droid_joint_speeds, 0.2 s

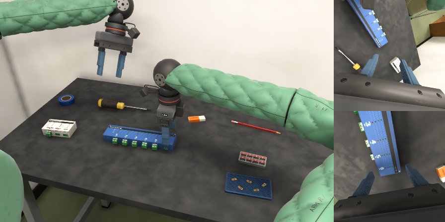R joints 106 35 -97 107 102 -88 158, 725 -63 52, 0 0 -100, 100 6 0, 80. L joints 122 30 -110 84 133 -109 104, 767 147 219, -42 7 -90, -70 60 38, 55. Torso joints 452. Camera 14 -279 627, 80 25 -55, 29 -96 -1

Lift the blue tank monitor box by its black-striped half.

[-0.07, 0.01, -0.03, 0.04, -0.08, 0.06, 0.02, 0.27, 0.00, 0.00, 0.00, 0.00, 0.00, 0.00, 0.00, 0.50, 0.000]
